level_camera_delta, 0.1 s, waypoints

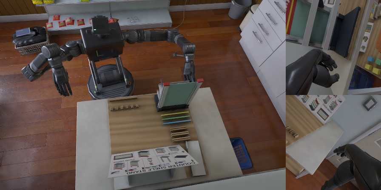R -402 946 572, 0 100 0, 32 0 -95, 96, tips 15 -12 123, 21 106 124, 4 106 125, -13 107 122, -28 104 102. L 378 1076 719, 41 86 -30, 38 14 92, 15, tips 15 -32 124, 21 -62 125, 4 -61 125, -13 -62 122, -27 -65 110. Base. Camera 1981, 4 88 48, 100 -4 0

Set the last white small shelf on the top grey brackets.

R500500500501500500500 L546544512504513486499t500501500i500500500l500500500 B501501500
